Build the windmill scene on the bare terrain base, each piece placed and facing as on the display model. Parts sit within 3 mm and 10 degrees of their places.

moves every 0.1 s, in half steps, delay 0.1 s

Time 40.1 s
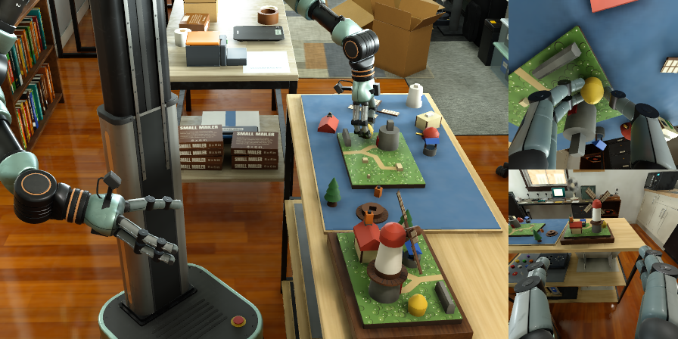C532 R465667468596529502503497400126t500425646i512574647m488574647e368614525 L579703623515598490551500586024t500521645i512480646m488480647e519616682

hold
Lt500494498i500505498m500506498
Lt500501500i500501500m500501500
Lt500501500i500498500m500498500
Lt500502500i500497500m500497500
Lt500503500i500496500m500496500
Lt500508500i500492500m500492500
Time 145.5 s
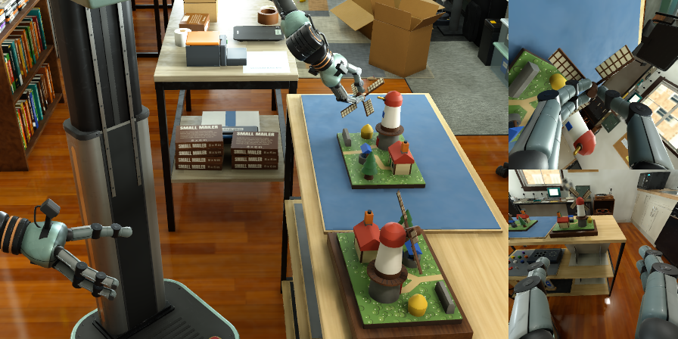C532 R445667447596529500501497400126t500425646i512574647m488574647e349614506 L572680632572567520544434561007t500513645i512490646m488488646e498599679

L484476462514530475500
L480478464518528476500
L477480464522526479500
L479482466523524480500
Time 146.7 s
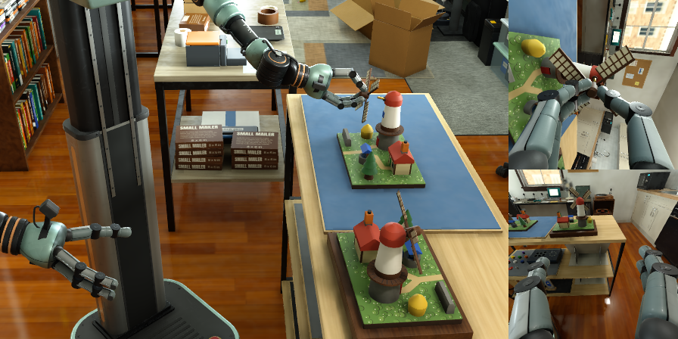C532 R444667446596529500501497400126t500425646i512574647m488574647e349614506 L572670610596529503529404501007t500513645i512490646m488488646e471616664

L513502503501502498500
hold
hold
hold
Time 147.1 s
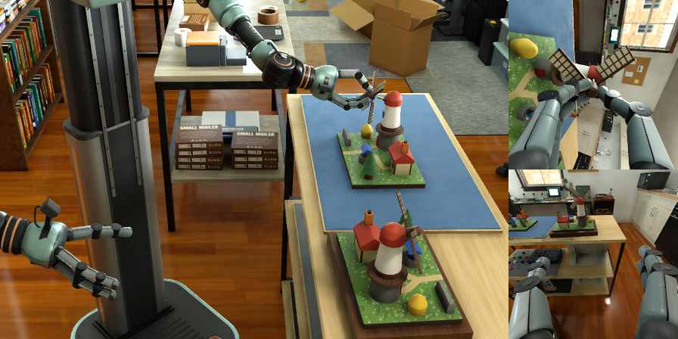C532 R444667447596529500501497400126t500425646i512574647m488574647e349614506 L573670610596528502528404501007t500513645i512490646m488488646e473617664

hold
hold
L500500503
L500500503
hold
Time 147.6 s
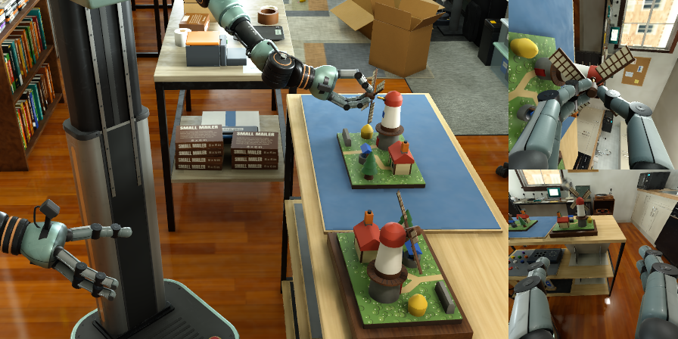C532 R444667447596529500501497400126t500425646i512574647m488574647e349614506 L573670610596529502528404501007t500513645i512490646m488488646e473616664

hold
L504500501493496502500
L510500500488492503500
L510500500489494501500
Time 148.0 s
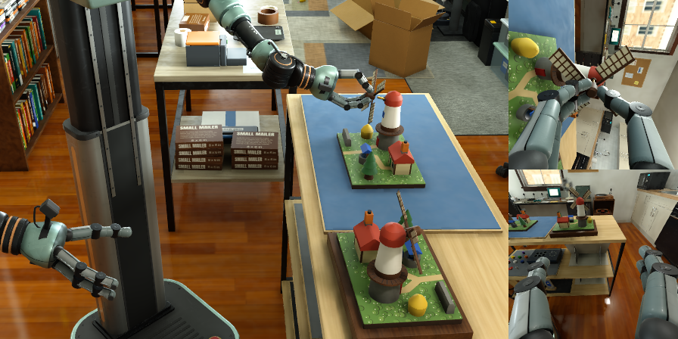C532 R444667447596529500501497400126t500425646i512574647m488574647e349614506 L573670610595530504529405506007t500513645i512490646m488488646e474617664

L507500501
L506500502
L506500502
L506500502
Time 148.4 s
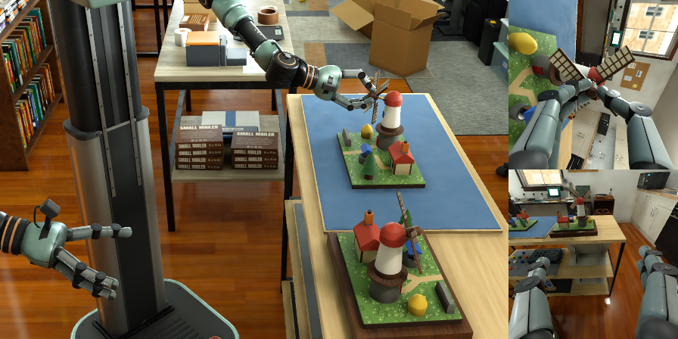C532 R444667447596529500501497400126t500425646i512574647m488574647e349614506 L575670610595530504529405508007t500513645i512490646m488488646e475617664

L506502499
L504500501
hold
hold
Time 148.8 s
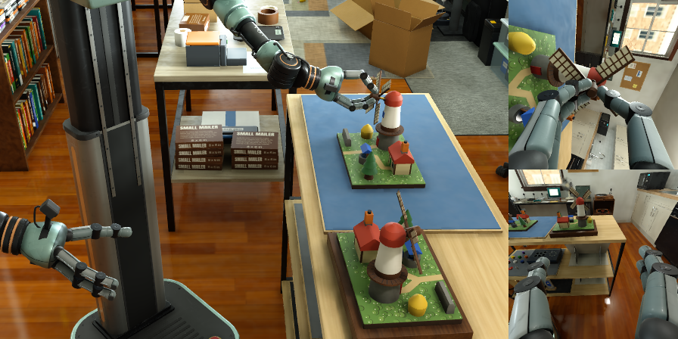C532 R444667447596529500501497400126t500425646i512574647m488574647e349614506 L576671610595530504529405508007t500513645i512490646m488488646e476617663

hold
L502500501t500491496m500506497
Lt500492497i500508497m500505498
L507502501t500493497
L510502500t500494498i500507498m500504499
L512502501t500495498i500506498
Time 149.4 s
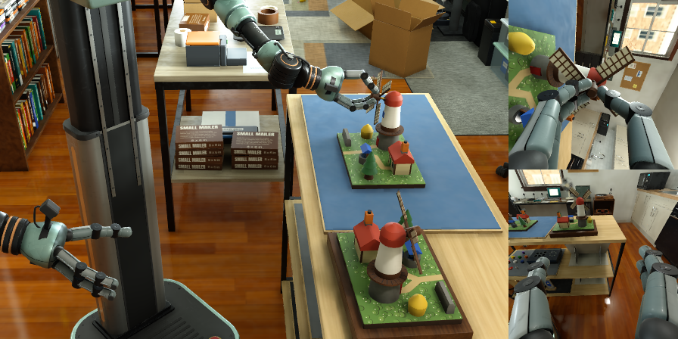C532 R444667447596529500501497400126t500425646i512574647m488574647e349614506 L577671610595530504529405508008t500514645i512490646m488488646e477618663

L510502503
L507502501m500503499
L504500501t500495498
hold
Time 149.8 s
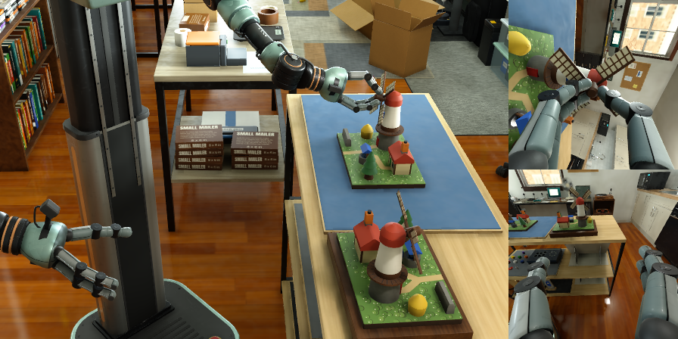C532 R444667447596529500501497400126t500425646i512574647m488574647e349614506 L579672610595530504529405508008t500514645i512490647m488488646e479618663

hold
hold
Lt500497499i500503499m500501500
Lt500499500i500501500m500501500
Lt500502500i500498500m500499500
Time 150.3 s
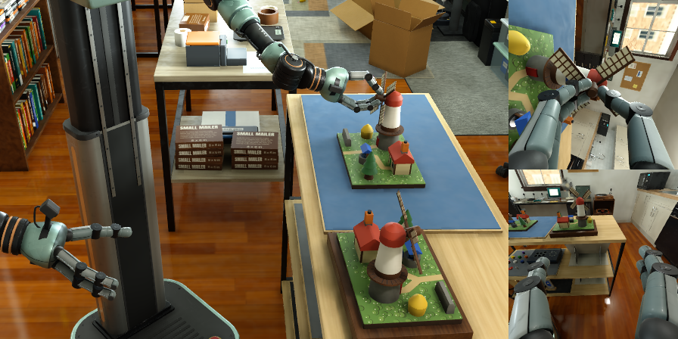C532 R444667447596529500501497400126t500425646i512574647m488574647e349614506 L579672610595530504529405508009t500515646i512489647m488487647e479618663

Lt500503500i500497500m500497500
Lt500504500i500496500m500496500
Lt500507500i500490500m500491500
Lm500493500
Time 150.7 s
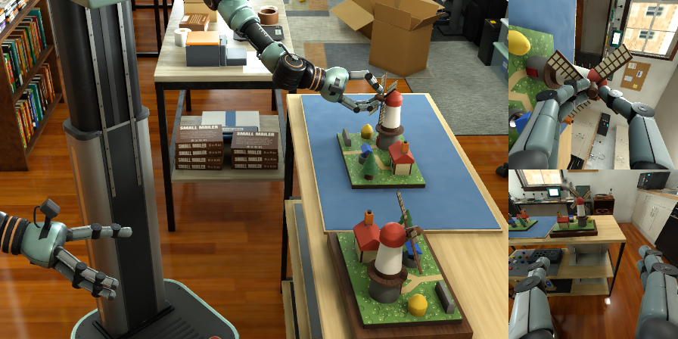C532 R444667447596529500501497400126t500425646i512574647m488574647e349614506 L579672610595530504529405508019t500520646i512484647m488483647e479618663

hold
hold
hold
hold
hold
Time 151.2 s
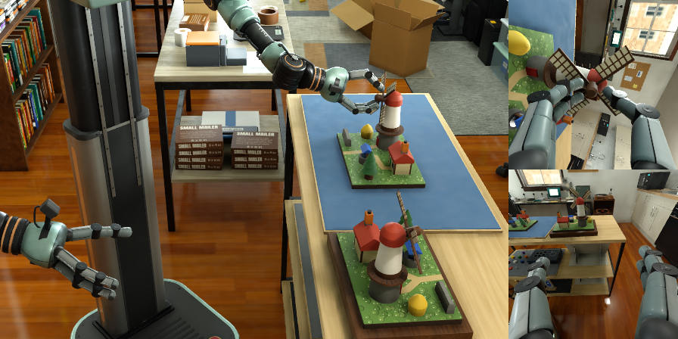C532 R444667447596529500501497400126t500425646i512574647m488574647e349614506 L579672610595530504529405508028t500523646i512478647m488478647e479618663

L494496501
L484488500
L467472500
L444456500
L424446499
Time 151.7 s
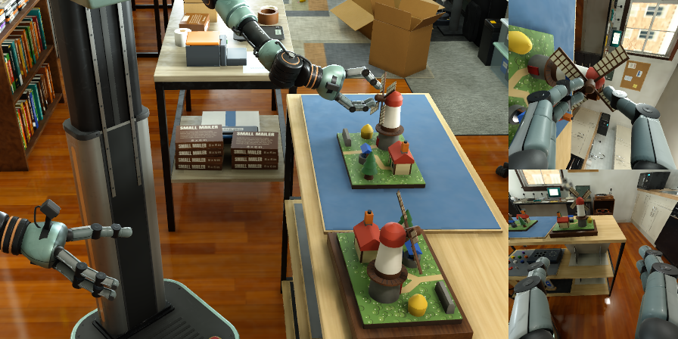C532 R445667447596529500501497400126t500425646i512574647m488574647e349614506 L574668610595530504530405508028t500523646i512478647m488478647e474615665

L407442499
L414446499
L439460500
L472478501
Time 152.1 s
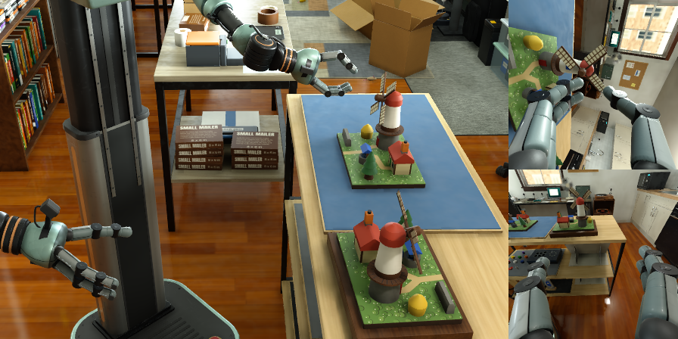C532 R444667447596529500501497400126t500425646i512574647m488574647e349614506 L557657609595530504530405508028t500523646i512478647m488478647e457610667

L492492501501500498500
hold
hold
hold
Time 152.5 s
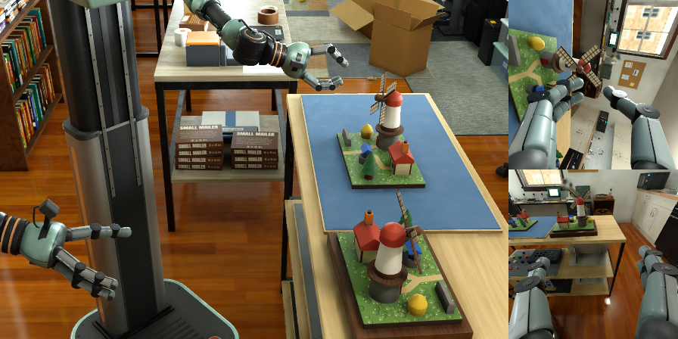C532 R444667447596529500501497400126t500425646i512574647m488574647e349614506 L555655609595530504529405508028t500523646i512478647m488478647e455609666

hold
hold
hold
hold
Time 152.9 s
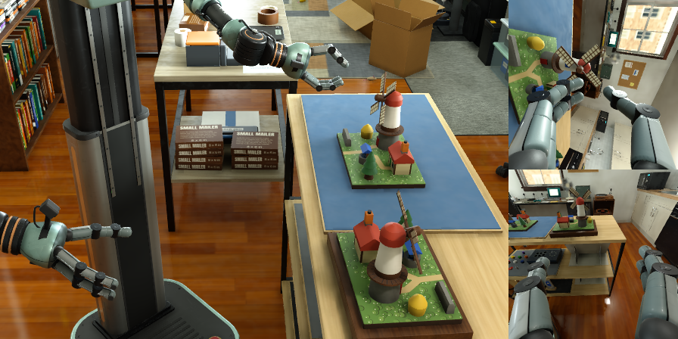C532 R444667447596529500501497400126t500425646i512574647m488574647e349614506 L555655609595529504529405508028t500523646i512478647m488478647e455609666

hold
hold
hold
hold
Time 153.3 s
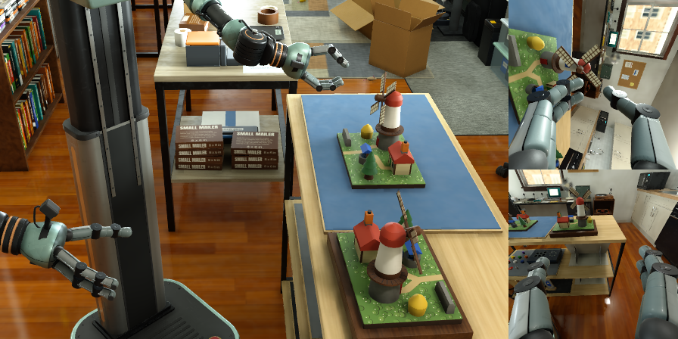C532 R444667447596529500501497400126t500425646i512574647m488574647e349614506 L555655609595529504529405508028t500523646i512478647m488478647e455609666

hold
hold
hold
hold
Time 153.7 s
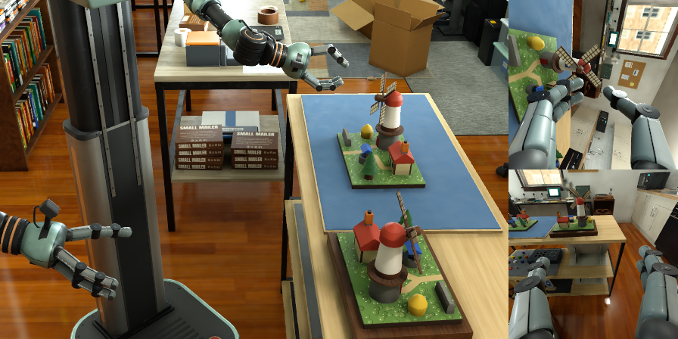C532 R444667447596529500501497400126t500425646i512574647m488574647e349614506 L555655609595529504529405508028t500523646i512478647m488478647e455609666

done
